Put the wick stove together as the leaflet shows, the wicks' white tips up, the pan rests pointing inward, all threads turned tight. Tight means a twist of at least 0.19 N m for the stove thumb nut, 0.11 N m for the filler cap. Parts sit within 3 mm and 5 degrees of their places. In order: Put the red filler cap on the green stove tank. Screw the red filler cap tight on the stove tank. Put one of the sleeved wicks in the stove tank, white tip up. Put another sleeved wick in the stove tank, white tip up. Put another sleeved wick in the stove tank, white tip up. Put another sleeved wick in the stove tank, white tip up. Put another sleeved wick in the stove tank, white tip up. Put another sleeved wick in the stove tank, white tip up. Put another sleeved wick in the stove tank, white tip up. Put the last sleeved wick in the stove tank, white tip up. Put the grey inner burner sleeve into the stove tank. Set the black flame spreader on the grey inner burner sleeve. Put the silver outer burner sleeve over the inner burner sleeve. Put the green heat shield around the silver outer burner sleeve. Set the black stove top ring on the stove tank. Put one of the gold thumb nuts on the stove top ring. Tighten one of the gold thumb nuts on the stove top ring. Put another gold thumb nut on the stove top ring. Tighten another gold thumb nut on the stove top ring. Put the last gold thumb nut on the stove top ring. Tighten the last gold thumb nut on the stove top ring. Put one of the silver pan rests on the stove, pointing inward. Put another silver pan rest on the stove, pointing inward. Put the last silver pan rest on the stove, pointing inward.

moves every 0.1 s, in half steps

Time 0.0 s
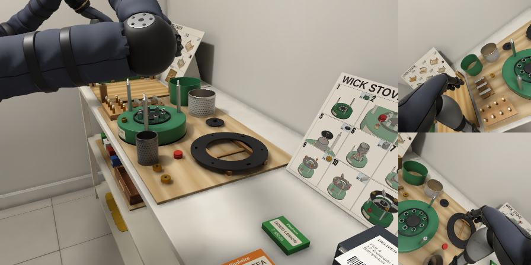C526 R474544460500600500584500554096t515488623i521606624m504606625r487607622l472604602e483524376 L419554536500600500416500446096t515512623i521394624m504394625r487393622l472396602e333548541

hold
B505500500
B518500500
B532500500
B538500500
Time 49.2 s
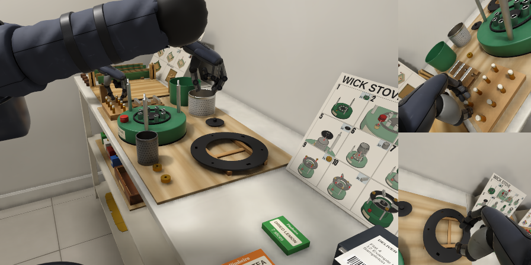C526 R511567460499600500600501503029t515524625i524569625m506569626r490540566l479539560e495513379 L422607550500600500401500488018t515469625i524437625m506437625r490459566l478461560e319545543

R579486438500498500500e503514431
R576488435e499508433
R566488442500500497500
R547492456500500497500
R527496473
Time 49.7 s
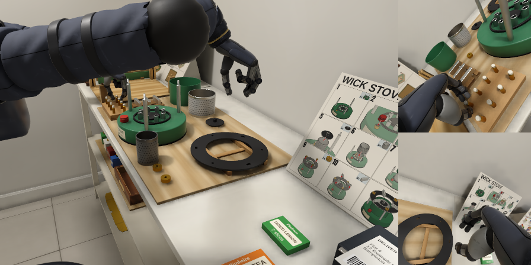C526 R530564445499600500600501504029t515524625i524569625m506569626r490540566l479539560e495516363 L422607550500600500401500488018t515469625i524437625m506437625r490459566l478461560e319544542

R511498489
hold
hold
hold
L498498496500502500500t500495500i500505500m500505500
hold
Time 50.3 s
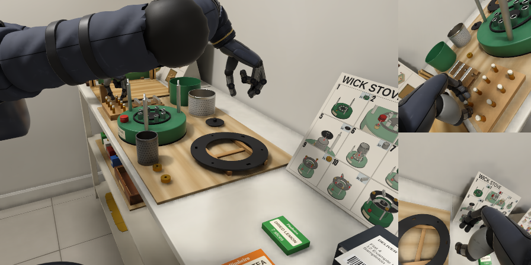C526 R531563443499600500600501504029t515524625i524569625m506569626r490540566l479539560e495516362 L421607549500600500401500488016t515469625i524438625m506438626r490459566l478461560e319544542

Lt500495500i500505500m500506500
L498500499t500495500i500505500m500505500
Lt500495500i500505500m500505500
Lt500495500i500506500m500506500
Lt500497499i500501499m500501499
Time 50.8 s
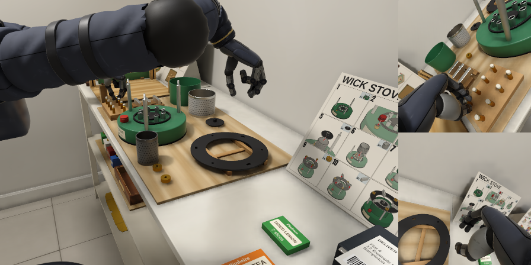C526 R531563443499600500600501504029t515524625i524569625m506569626r490540566l479539560e495516362 L421607549500600500401500489002t515463625i524445626m506446626r490459566l478461560e319544542

Lt500493497i499502498m500502497r500500499l501500499
Lt501491496i499502498m500503497r500500497l501500497
Li499504499
Lt500494498i499505499r500500497l500500497
L500496500m500503499r500500497
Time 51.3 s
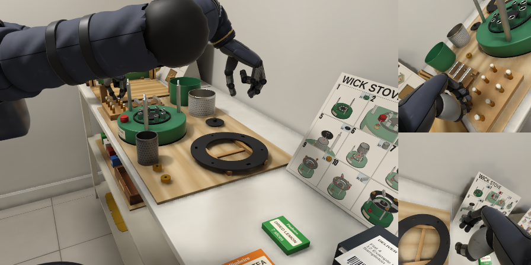C526 R531563443499600500600501504029t515524625i524569625m506569626r490540566l479539560e495516362 L421607549500600500401500489000t516460624i524444626m506446625r490459562l479461557e319544542

L500480500l500500498
L506460499r500500497l501499498
L531448493501500498500
L558446487r500499498l500499498
L581452477
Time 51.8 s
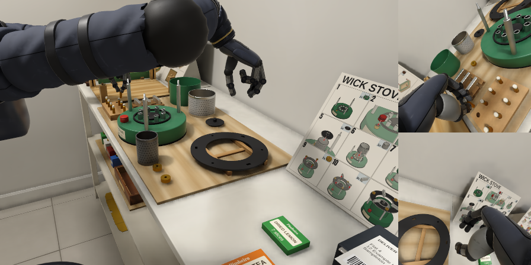C526 R531563443499600500600501504029t515524625i524569625m506569626r490540566l479539560e495516362 L428596548501600500401501489000t515461624i524445626m506446625r490459559l479460553e324548544

L593458466
L594460452501500498500r499499499
L588464437501500496500
L573468420
L557474408
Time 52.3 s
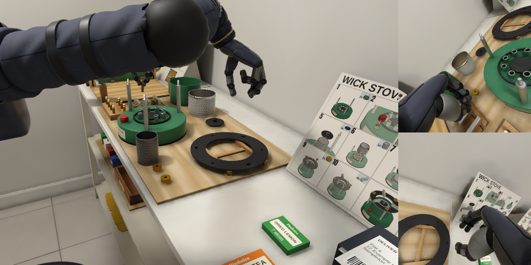C526 R531563443499600500600501504029t515524625i524569625m506569626r490540566l479539560e495516362 L452586533502600500401502489000t515461624i524445626m506446625r490458558l478459553e352564546

L536480399501500496500
L518488392e559514490
L500498390
L489506395500500497500
L486518420
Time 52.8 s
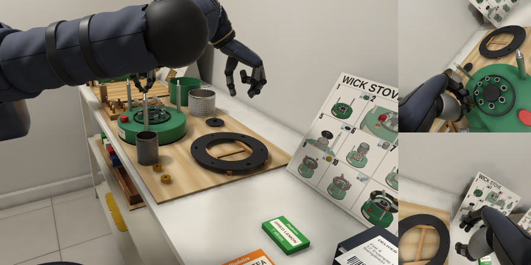C526 R531563443499600500600501504029t515524625i524569625m506569626r490540566l479539560e495516362 L456583507505600501401505488000t515461624i524445626m506446625r490458558l478459553e368569543

L488526450
L493520477i498505498m500502500
hold
hold
hold
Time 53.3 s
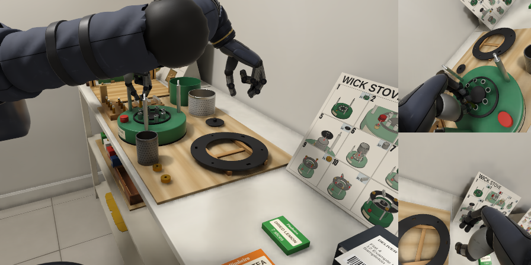C526 R531563443499600500600501504029t515524625i524569625m506569626r490540566l479539560e495516362 L454588498505600501401505488000t515461624i524445625m506446625r490458558l478459553e369572541

L497502500500500497500
L496506502499500494500
L496512502
L499514502
L500520500
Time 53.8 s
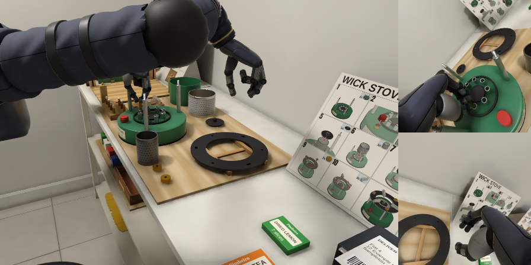C526 R531563443499600500600501504029t515524625i524569625m506569626r490540566l479539560e495516362 L454590498508600500401508489000t515461624i523445625m506446625r490458558l478459553e366573541

L500526500
L500524500
L500520500
L500510500
hold
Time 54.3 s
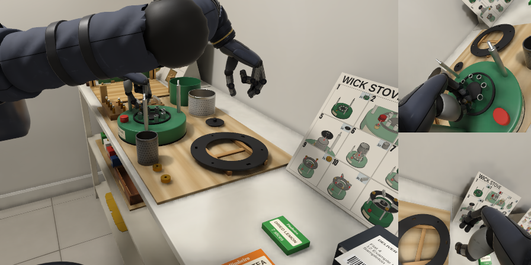C526 R531563443499600500600501504029t515524625i524569625m506569626r490540566l479539560e495516362 L454595498508600500401508488000t515461624i523445625m506447625r490458558l478459553e364575540

hold
Lt501497499i500503499m500501499
L500498500t500501500i500501500m500501500
Lt500501500i500498500m500498500
L500498500t500502500i500497500m500497500
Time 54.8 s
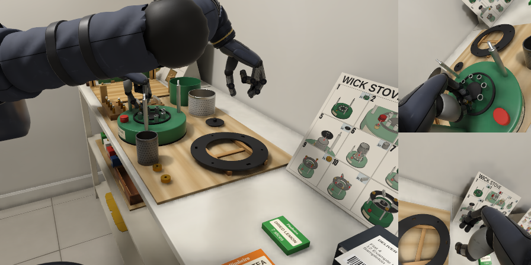C526 R531563443499600500600501504029t515524625i524569625m506569626r490540566l479539560e495516362 L454595498508600500401508488003t515463624i524444626m506446625r490458558l478459553e364575540

L500496500t500503500i500496500m500495500
L500490500t500507500i500493500m500491500r500500502l500500502
L500476500t500505500i500495500m500493500l500501504
L500460500r501503504
L501440508t500501500r501503504l500500503
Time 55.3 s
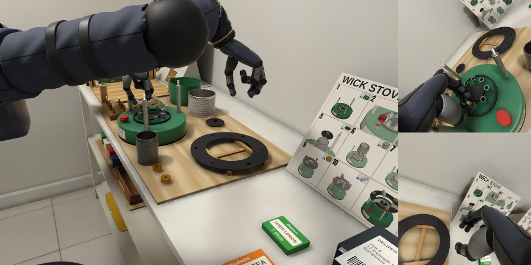C526 R531563443499600500600501504029t515524625i524569625m506569626r490540566l479539560e495516362 L454590498508600500401508488017t515469624i524437626m506437625r490459560l478460556e366573541

L503426522l500500502
L503434545500500503500r500500502
L498456567501500506500r499499503l501501502
L484492582501500506500
L467526584499500504500
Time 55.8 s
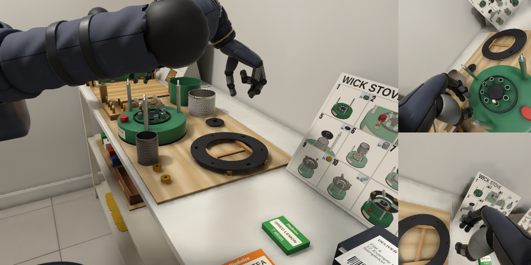C526 R532564443499600500600501504029t515524625i524569625m506569626r490540566l479539560e495516362 L453577512505600501401505489018t515469624i524437626m506437625r490460565l479461559e364565545

L450550570499500504500
L439562551499500504500
L436570533499500504500e400478498
L440576521501500506500
L457572512
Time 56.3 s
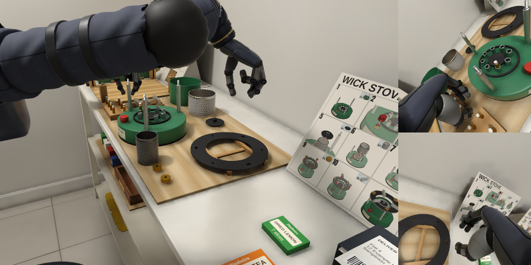C526 R531563443499600500600501504029t515524625i524569625m506569626r490540566l479539560e495516362 L437594525500600500401500489018t515469624i524437626m506437625r490460566l479461559e337561545

L476564504
L490552503
L497538500
L500520500
hold
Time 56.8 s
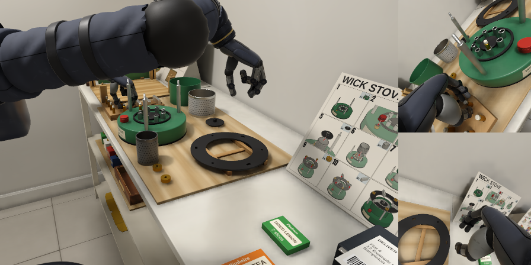C526 R531563443499600500600501504029t515524625i524569625m506569626r490540566l479539560e495516362 L434607526500600500401500489018t515469624i524437626m506437625r490460566l479461559e332562543

hold
hold
L500500497t500496500i500506500m500505500
hold
Lt500496500i500507500m500505500
L498498499498498499500t500496500i500507500m500505500
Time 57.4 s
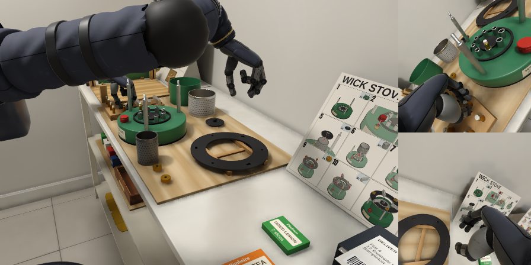C526 R531563443499600500600501504029t515524625i524569625m506569626r490540566l479539560e495516362 L434607525500600500401500488007t515465624i524444626m506442625r490460566l479461559e332562543

Lt500496500i500507500m500505500
L500500500500500500500t500496500m500505500
Lt500499500i499503499m500501500
Lt500494498i498504498m500502498r500499499l500500499
Lt501492497m500503498r500500497l500500497
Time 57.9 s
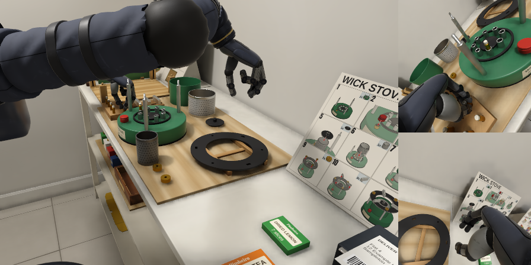C526 R531563443499600500600501504029t515524625i524569625m506569626r490540566l479539560e495516362 L434607525500600500401500488001t515463624i524449626m506445625r490460565l479461559e332562543

Lt501491497i499504499m500504498l501500497
Lm500505498r500500497
L500496500t500493498i499505498r500500497l501499498
L500480500l500500498
L500458500i499503499r500500497l500500498
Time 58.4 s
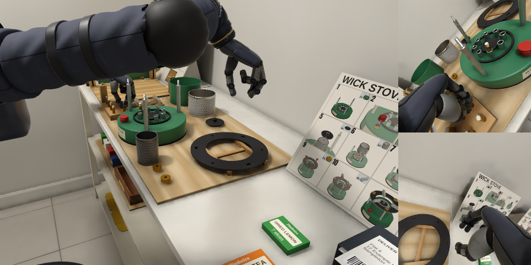C526 R531563443499600500600501504029t515524625i524569625m506569626r490540566l479539560e495516362 L434604525500600500401500488000t515462624i524450625m506445625r490460561l479460555e332561544

L507434498
L516416492t501493498r500499498l500499498
R500500500 L538412481501500498500
L558420469
L570434450500500497500r500498499l500499499
